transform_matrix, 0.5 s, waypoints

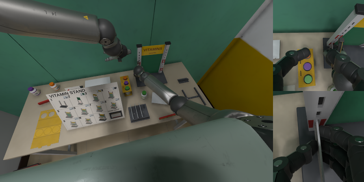R 738 -187 64, 55 -17 -81, -12 -98 13, 0, tips 0 -7 143, 23 7 146, 0 6 146, -23 5 146. L 663 -51 372, 68 -19 -70, -15 -98 12, 25, tips 0 22 145, 23 -102 129, 0 -20 147, -23 -102 129. Base. Camera 121 -16 786, 52 -12 -84, -23 -97 0
right matrix: 0.824 -0.122 0.553 0.738 -0.029 -0.984 -0.174 -0.187 0.566 0.127 -0.815 0.064; gripper: 0.000; thumb: 0.000 -0.007 0.143; index: 0.023 0.007 0.146; middle: 0.000 0.006 0.146; ring: -0.023 0.005 0.146
left matrix: 0.713 -0.152 0.684 0.663 -0.024 -0.981 -0.192 -0.051 0.700 0.121 -0.704 0.372; gripper: 0.025; thumb: 0.000 0.022 0.145; index: 0.023 -0.102 0.129; middle: 0.000 -0.020 0.147; ring: -0.023 -0.102 0.129
base: 0.000 0.000 0.000

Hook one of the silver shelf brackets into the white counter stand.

right matrix: 0.822 -0.125 0.556 0.740 -0.028 -0.983 -0.181 -0.188 0.569 0.133 -0.812 0.060; thumb: 0.000 -0.010 0.143; index: 0.023 0.010 0.147; middle: 0.000 0.009 0.146; ring: -0.023 0.008 0.147
left matrix: 0.714 -0.151 0.683 0.664 -0.025 -0.981 -0.192 -0.052 0.699 0.120 -0.705 0.371; thumb: 0.000 0.023 0.145; index: 0.023 -0.103 0.129; ring: -0.023 -0.101 0.130
base: 0.001 0.000 0.000
